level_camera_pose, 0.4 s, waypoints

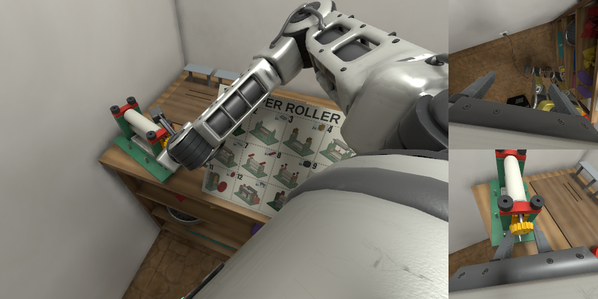R -138 412 349, -38 69 62, 59 -34 74, 39. L -379 195 -103, 0 100 0, 77 0 64, 110. Base. Head -40 51. Camera 1343, 0 78 63, 100 0 0
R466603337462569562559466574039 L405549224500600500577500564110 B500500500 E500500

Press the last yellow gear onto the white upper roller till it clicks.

R464603339462569562559466574029 E502499
